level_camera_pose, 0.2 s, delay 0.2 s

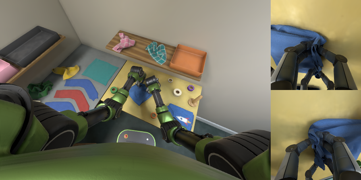R 132 857 430, -15 99 -4, -69 -14 -71, 0, tips 0 -7 142, 12 6 144, -12 6 144. L 46 855 497, -5 99 -15, 70 15 70, 2, tips 0 9 141, 12 -11 144, -12 -9 144. Base. Camera 876, 0 89 46, 100 0 0
R533714358485599496431486429000t500500500i500500500m500500500 L512714374495599485570515570002t500500500i500500500m500500500 B500500500

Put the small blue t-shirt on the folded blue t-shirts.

R532713357486599496431488429000t500515492i500489496m500490495 L511712373495599485570514570000t500486493i500513495m500511495
